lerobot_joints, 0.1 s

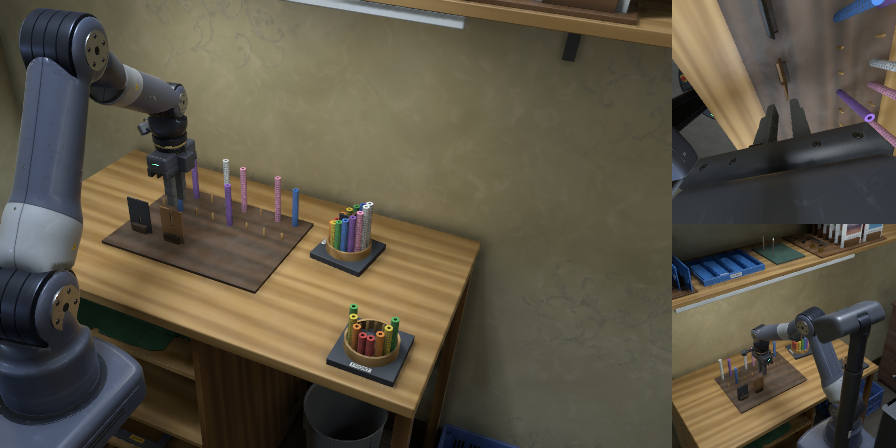R joints -10 38 81 0 61 100, 532 85 134, 0 0 -100, 100 1 0, 20. Torso joints 484. Base. Camera -399 -630 831, 78 29 -55, 38 -93 5
{"j1.pos": -10.2, "j2.pos": 37.7, "j3.pos": 81.0, "j4.pos": -0.2, "j5.pos": 61.4, "j6.pos": 99.9, "grip.pos": 18, "t1.pos": 484.1, "forward.pos": 0.0, "left.pos": 0.0, "turn_left.pos": 0.0}

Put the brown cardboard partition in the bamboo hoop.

{"j1.pos": -12.6, "j2.pos": 39.7, "j3.pos": 79.3, "j4.pos": 0.0, "j5.pos": 61.0, "j6.pos": 103.3, "grip.pos": 18, "t1.pos": 484.1, "forward.pos": 0.0, "left.pos": 0.2, "turn_left.pos": 0.0}
